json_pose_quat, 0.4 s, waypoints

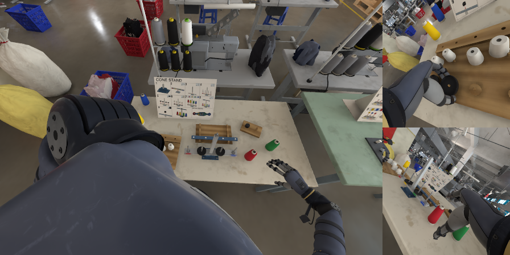R 493 -154 167, 12 59 -80, 20 77 60, 96, tips 15 -12 123, 21 106 124, 4 106 125, -13 107 122, -28 104 102. L 99 431 30, 0 0 -100, -34 -94 0, 55, tips 15 -8 124, 24 -78 126, 6 -78 125, -10 -41 65, -21 -39 59. Base. Head 44 60. Camera 98 46 889, 36 35 -87, 70 -72 0
{"right": {"position": [0.493, -0.154, 0.167], "rotation": [0.024, 0.116, 0.942, 0.315], "gripper": 0.096, "thumb": [0.015, -0.012, 0.123], "index": [0.021, 0.106, 0.124], "middle": [0.004, 0.106, 0.125], "ring": [-0.013, 0.107, 0.122], "little": [-0.028, 0.104, 0.102]}, "left": {"position": [0.099, 0.431, 0.030], "rotation": [0.000, 0.985, -0.174, 0.001], "gripper": 0.055, "thumb": [0.015, -0.008, 0.124], "index": [0.024, -0.078, 0.126], "middle": [0.006, -0.078, 0.125], "ring": [-0.010, -0.041, 0.065], "little": [-0.021, -0.039, 0.059]}, "base": [0.000, 0.000, 0.000], "head": [0.769, 1.048]}

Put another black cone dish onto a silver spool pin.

{"left": {"position": [0.107, 0.430, 0.059], "rotation": [0.000, 0.983, -0.183, 0.001], "gripper": 0.039, "thumb": [0.016, -0.021, 0.123], "index": [0.024, -0.071, 0.125], "middle": [0.006, -0.071, 0.124], "ring": [-0.010, -0.041, 0.060], "little": [-0.020, -0.040, 0.055]}, "head": [0.767, 1.047]}
